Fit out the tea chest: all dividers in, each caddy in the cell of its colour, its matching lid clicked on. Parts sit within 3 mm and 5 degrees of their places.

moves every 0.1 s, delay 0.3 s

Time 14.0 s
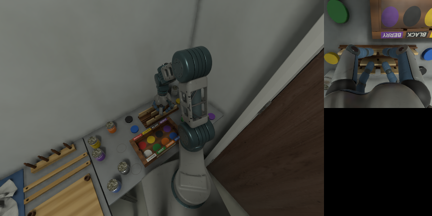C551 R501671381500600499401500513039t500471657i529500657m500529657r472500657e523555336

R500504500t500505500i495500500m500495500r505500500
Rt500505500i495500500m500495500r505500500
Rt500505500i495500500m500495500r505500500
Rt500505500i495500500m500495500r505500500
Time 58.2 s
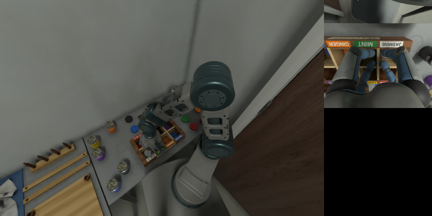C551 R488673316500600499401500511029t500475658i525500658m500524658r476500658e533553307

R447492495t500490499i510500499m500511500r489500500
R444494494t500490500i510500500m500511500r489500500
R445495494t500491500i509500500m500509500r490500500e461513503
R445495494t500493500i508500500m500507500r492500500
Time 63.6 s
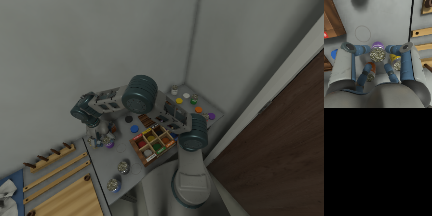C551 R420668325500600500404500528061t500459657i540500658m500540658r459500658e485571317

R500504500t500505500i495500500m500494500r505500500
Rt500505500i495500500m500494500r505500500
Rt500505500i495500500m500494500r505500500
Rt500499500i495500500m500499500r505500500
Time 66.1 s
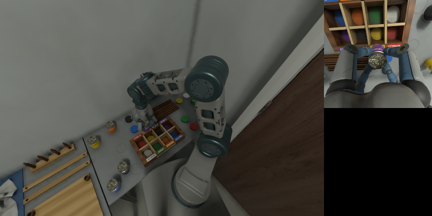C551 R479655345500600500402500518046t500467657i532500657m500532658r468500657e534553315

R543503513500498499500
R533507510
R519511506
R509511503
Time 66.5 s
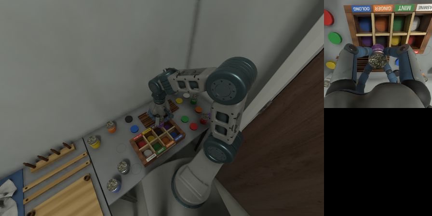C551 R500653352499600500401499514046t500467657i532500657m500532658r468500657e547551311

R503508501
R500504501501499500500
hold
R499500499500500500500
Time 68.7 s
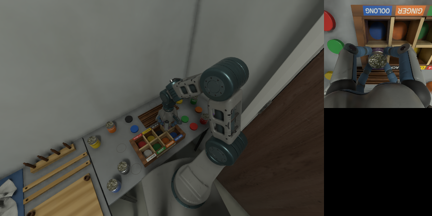C551 R509671355500600501401500512050t500465657i534500658m500534658r465500658e544555317

R500496500
R501488500
R504478503
R508469509
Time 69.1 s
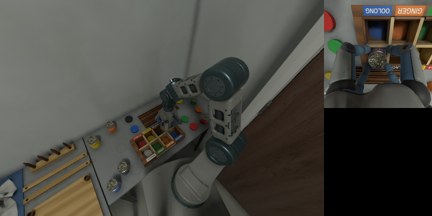C551 R509671355500600501401500512062t500460657i540500658m500540658r460500658e544555317

R516467519
R525471528
R532479536
R535488539
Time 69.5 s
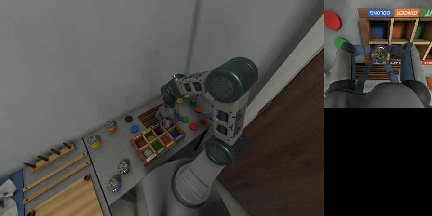C551 R511663356500600501401500512062t500460657i540500658m500540658r460500658e548552313

R536496540r499500500
R536501541e507511523
R536504541e508514525
R537506541
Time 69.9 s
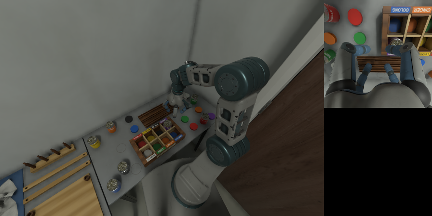C551 R523653370500600501401499512062t500460657i540500658m500540658r460500658e553552315

R536507541
R535507541
R535507540500501499500
R535507540
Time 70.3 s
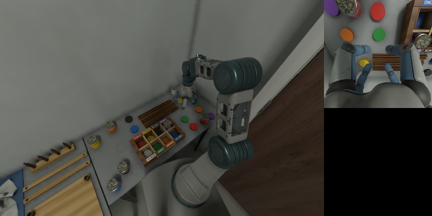C551 R537655388500600500401500512062t500460657i540500658m500540658r459500658e556558326

R533509538
R531509534501500500500
R524510527
R514511518
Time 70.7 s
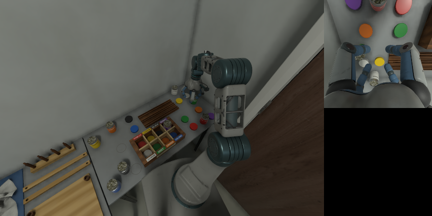C551 R552658405500600499401500512062t500460657i540500658m500540658r459500658e559565339

R506510510
R502507504
R501504501
hold
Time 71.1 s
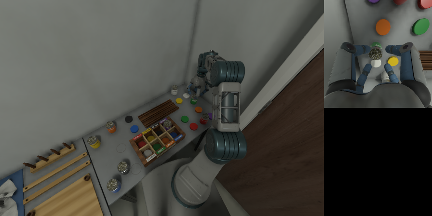C551 R562662417500600499401500512062t500460657i540500658m500540658r459500658e562573349

hold
hold
R500505501
R499510502500499500500
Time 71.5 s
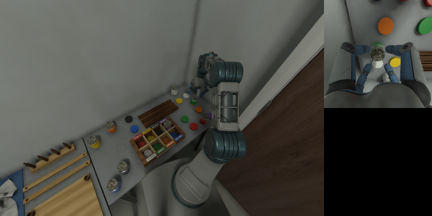C551 R563664418500600500401500512062t500460657i540500658m500540658r459500658e562574350

R499516502
R500519501
R500518499
R500513500t500505500i495500500m500494500r505500500
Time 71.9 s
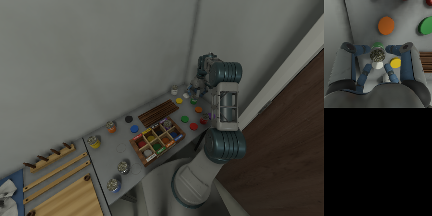C551 R562667418500600500401500511062t500460657i540500658m500540658r459500658e562575351

R500508500
R500504500i495500500m500494500r505500500
Rt500504500i495500500m500494500r505500500
Rt500504500i495500500m500494500r505500500
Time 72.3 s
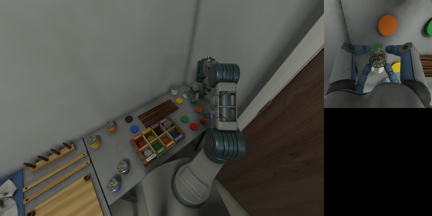C551 R562673418500600500401500511057t500462657i539500658m500538658r461500658e562577353

Rt500502500i495500500m500497499r505500500
Rt500502499i496500499m500494498r504500499
Rt500509497i487500495m500485494r513500495
R499496499t500515494i478500490m500476489r522500490e502502497
R498489498t500517494i475500489m500474488r525500489e501497494
R494481490
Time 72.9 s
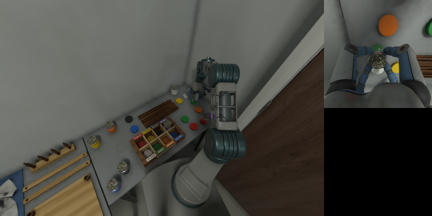C551 R562674418500600500401500511049t500465658i534500658m500533658r466500658e562578353

R485475480t500515494
R476474469
R471478462
R468484458
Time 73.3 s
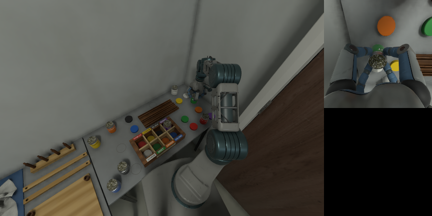C551 R561670417500600500401500511045t500467657i532500657m500532657r467500657e562576350

R467487456
R467488455
R466488455
R466488456
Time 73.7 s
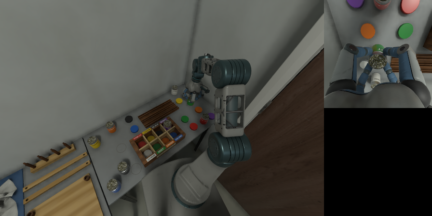C551 R550661402500600501401500511045t500467657i532500657m500532657r467500657e559564337

R466488455
R466488455
R466488455
R466488456
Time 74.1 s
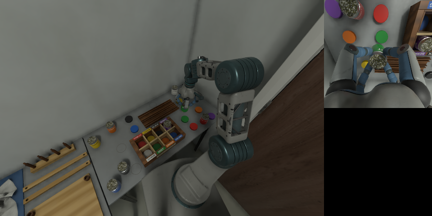C551 R537656383500600501401500511045t500467657i532500657m500532657r467500657e556556322

R466488456
R466488456
R466488455
R465490455
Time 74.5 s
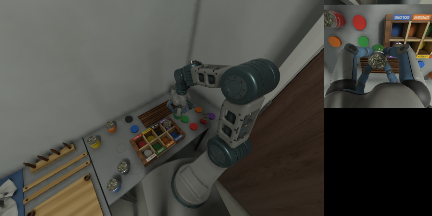C551 R524651364500600501401500512045t500467657i532500657m500531657r467500657e556551309

R465492455
R465497455
R466503455e493501499
R470512461
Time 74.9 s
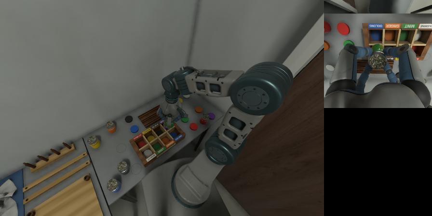C551 R511646345500600501401500512045t500467657i532500657m500531657r467500657e558549301

R477522469
R484527481
R492525491
R498517497
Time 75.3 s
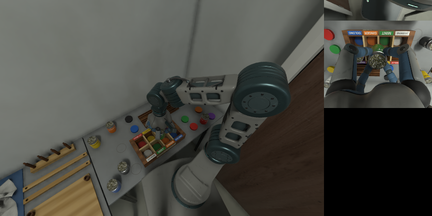C551 R498647327501600501401500512045t500467657i532500657m500531657r467500657e556549301

R500510500
R500505501
hold
hold
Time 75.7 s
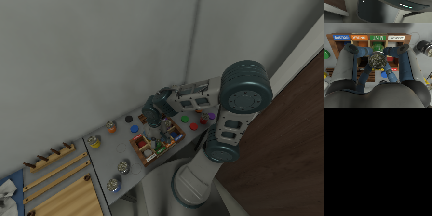C551 R494657321500600500401500511045t500467657i532500657m500531657r467500657e549550303

hold
R499503500
R499508501499501500500
R500516501
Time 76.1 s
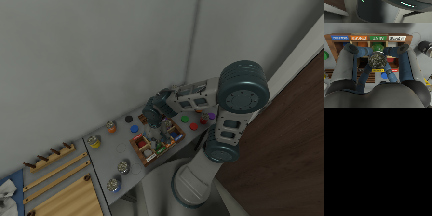C551 R494659322500600500401500511045t500467657i532500657m500531657r467500657e548550303

R500522500
R500523499
R500520500
R500514500
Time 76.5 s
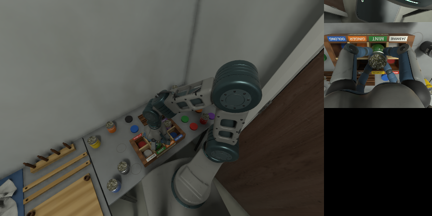C551 R494663322500600499401500512045t500467657i532500657m500532657r467500657e546550304

R501509500t500511496i481500492m500481492r518500492
Rt500504499i494500498m500493498r506500498
Rt500499500i501500500m500501500r499500500
Rt500497500i503500500m500503500r497500500
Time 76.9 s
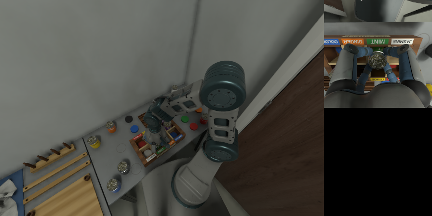C551 R494671322500600499401500512045t500467657i532500657m500532657r467500657e540552307

Rt500495500i505500500m500505500r495500500
Rt500494500i507500500m500508500r494500500
Rt500496500i505500500m500506500
Rm500503500r498500500
R500496500
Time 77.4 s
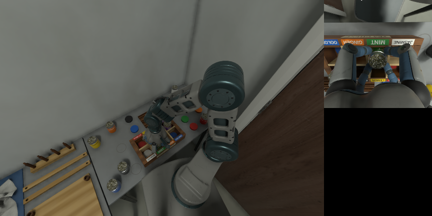C551 R494671322500600499401500512052t500464657i535500658m500535658r464500657e539552307

R500489500
R498481499
R496474497500499500500
R488473491500498500500
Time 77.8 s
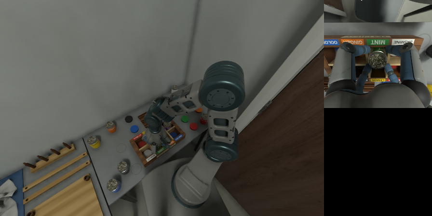C551 R494671322500600499401500512061t500460657i540500658m500540658r460500657e540552307

R476478483500497500500
R465487476500496500500r499500500
R459495472500495500500
R458500470500495500500
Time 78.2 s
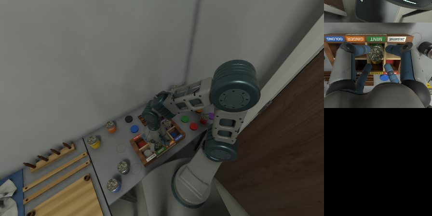C551 R491661320500600499401500511061t500460657i540500658m500540658r460500657e545550305

R458502469500495500500
R458503469500495500500
R458504470500495500500
R461505472500496501500
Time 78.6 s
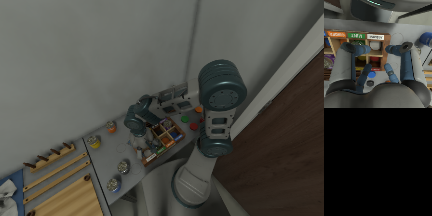C551 R476658309500600500400500505061t500460657i540500658m500540658r459500658e535551305

R466506475500496501500
R475507482499497501500
R484509489499498501500
R492509494
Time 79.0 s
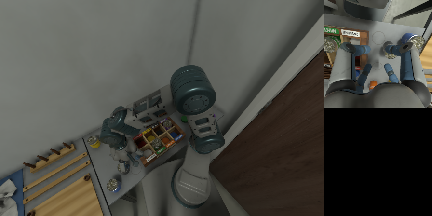C551 R459660295501600500400501498061t500460657i540500658m500540658r459500658e519554304

R497507498
R499504500
hold
hold
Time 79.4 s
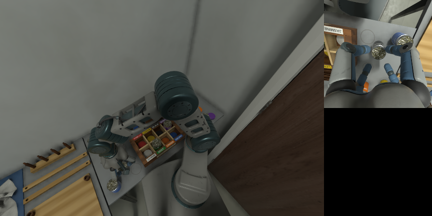C551 R452663290500600500400500495061t500460657i540500658m500540658r459500658e510557302

hold
R500504500
R500510500
R500516500
R501519500
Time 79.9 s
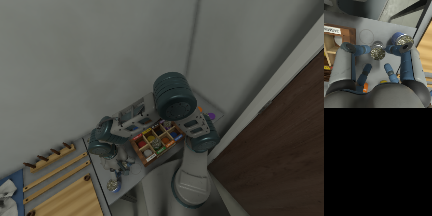C551 R451664290500600500400500495061t500460657i540500658m500540658r459500658e510558302

R501517500501499500500
R500513500t500504501i495500500m500494500r505500500
R500508500500500500500
Rt500504500i495500500m500494500r505500500
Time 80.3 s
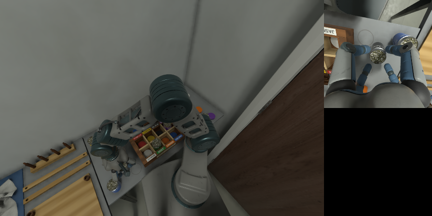C551 R452670290500600500400500495061t500460657i540500658m500540658r459500658e506559301

R500501500t500506500i495500500m500494500r505500500
Rt500506500i495500500m500494500r505500500
Rt500501500i498500500m500499500r505500500
Rt500504499i495500499m500495498r504500499
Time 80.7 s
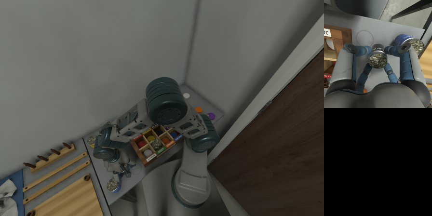C551 R452674290500600500400500494052t500463658i536500658m500535658r464500657e504561301

Rt500510496i486500495m500485494r513500495
R500496501t500516493i477500490m500476489r522500490
R501488501t500518492i474500488m500474488r524500489
R504477505i475500489
R510467511500501500500t500516494
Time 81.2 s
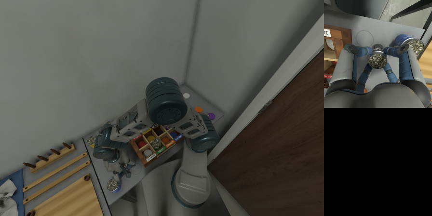C551 R452674290500600500400500494047t500466658i533500658m500532658r467500657e504561301

R518464520500502500500
R526467529500503500500
R531473536500504500500
R534480540500504499500
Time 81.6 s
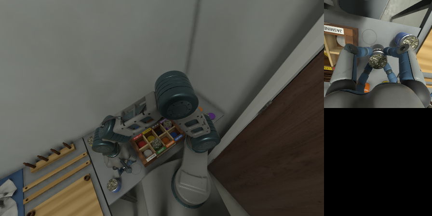C551 R454663293500600500400500495046t500467657i533500657m500532657r468500657e511557303

R535486542500504499500
R536489542500504499500
R537491542501504499500
R537493543501504500500
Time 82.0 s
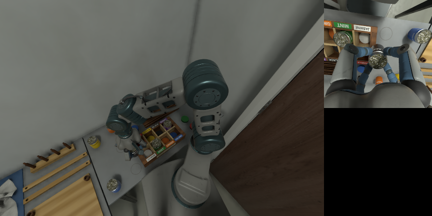C551 R467653308500600500400500500046t500467657i533500657m500532657r468500657e527552307

R536495543500504500500
R537497543500504499500
R534503540501504499500
R530512535501503500500
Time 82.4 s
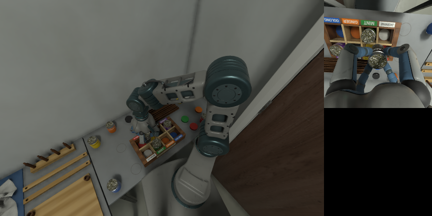C551 R482650327499600500400499506046t500467657i533500657m500532657r468500657e541550308

R522518525501502500500
R512520513
R503516505
R500510501
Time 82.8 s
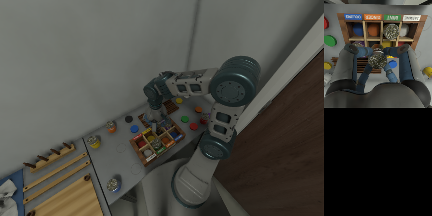C551 R495652343499600500401500511046t500467657i533500657m500532657r468500657e547550309

R500505500500501500500
hold
hold
hold
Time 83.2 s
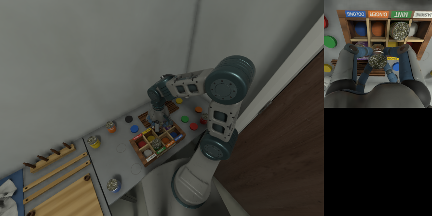C551 R497658345500600500401500511046t500467657i533500657m500532657r468500657e545551311

R500503499501500500500
R500507497
R500515498501500500500e495505501
R500522499
R500523499
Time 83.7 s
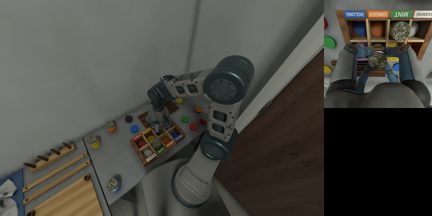C551 R497660345500600501401500512046t500467657i533500657m500532657r468500657e544551311

R499520500
R500515501
R501509500t500512496i481500492m501481492r518500493
Rt500504499i493500498m500493498r506500498
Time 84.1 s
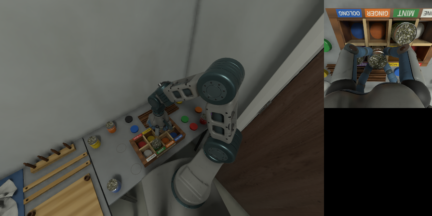C551 R497668344500600501401500512046t500467657i533500657m500532657r468500657e540553313

Rt500499500i501500500m500501500r499500500
Rt500497500i503500500m500503500r497500500
Rt500495500i505500500m500505500r495500500
Rt500494500i506500500m500507500r494500500
hold
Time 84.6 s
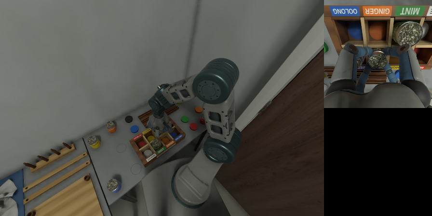C551 R497672344500600501401499512048t500466657i534500658m500533658r467500657e538555315

Rt500499500i502500500m500503500
R500496500r499500500
R500489500
R500480502
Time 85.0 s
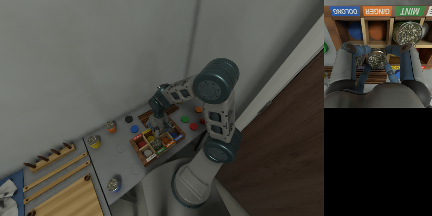C551 R497672344500600501401499512060t500460657i540500658m500539658r461500657e538555315

R502472506
R506472517501500501500
R510478531
R514486543502500501500
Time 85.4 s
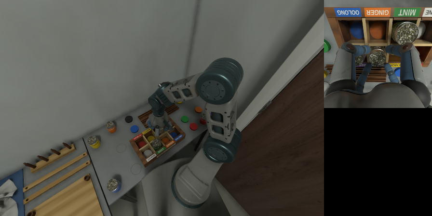C551 R497667345500600501401499512061t500460657i540500658m500540658r460500657e541553313

R516493550502501502500
R517498551503501502500
R517500552503500502500
R516501551503500501500t500499500i501500500
